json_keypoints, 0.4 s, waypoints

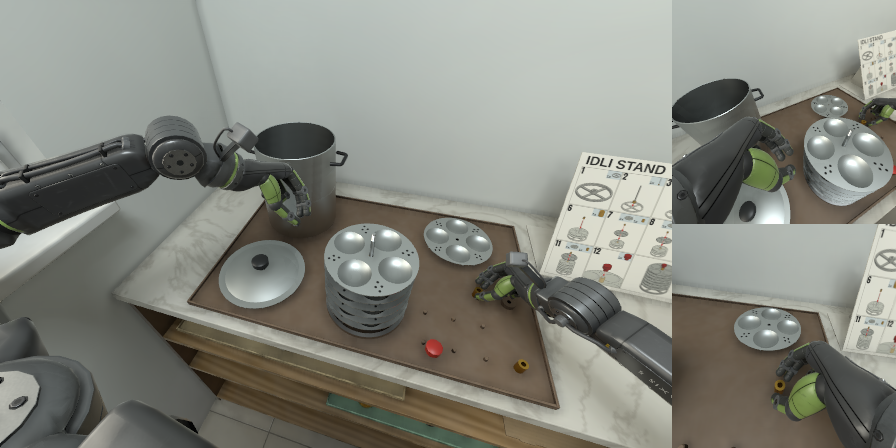R 567 -123 899, 5 47 -88, 99 -13 -2, 24, tips 15 27 124, 24 66 125, 6 67 125, -10 40 66, -21 39 59. L 433 254 1098, 0 -49 -87, -100 0 0, 12, tips 15 -34 124, 24 -60 125, 6 -60 125, -10 -40 66, -22 -39 59. Base. Camera 99 34 1441, 67 29 -68, 40 -92 0
{"right": {"points": [561.0, -178.7, 1005.3, 545.0, -119.6, 899.7, 589.0, -125.6, 899.0], "thumb": [14.7, 27.1, 124.0], "index": [23.8, 66.4, 125.1], "middle": [6.2, 66.6, 125.4], "ring": [-9.8, 40.0, 65.8], "little": [-21.1, 39.5, 59.4]}, "left": {"points": [433.3, 313.6, 1202.5, 417.5, 254.5, 1098.0, 449.1, 254.5, 1098.0], "thumb": [15.2, -33.6, 124.3], "index": [23.7, -60.3, 125.3], "middle": [6.1, -60.2, 124.9], "ring": [-9.9, -40.1, 65.8], "little": [-21.7, -39.4, 59.2]}, "base": [0.0, 0.0, 0.000]}

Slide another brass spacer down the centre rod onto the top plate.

{"right": {"points": [561.6, -178.8, 994.5, 552.5, -120.5, 888.9, 583.0, -124.7, 888.4], "thumb": [14.8, 33.3, 124.0], "index": [23.8, 59.1, 125.2], "middle": [6.2, 57.5, 125.5], "ring": [-9.8, 40.2, 65.2], "little": [-21.6, 39.3, 59.8]}, "left": {"points": [433.0, 313.6, 1202.6, 417.0, 254.6, 1098.1, 449.1, 254.6, 1098.1], "thumb": [15.2, -33.4, 124.3], "index": [23.7, -60.5, 125.4], "middle": [6.1, -60.1, 124.7], "ring": [-9.9, -40.2, 65.3], "little": [-21.5, -39.0, 59.2]}, "base": [0.1, -0.2, 0.000]}
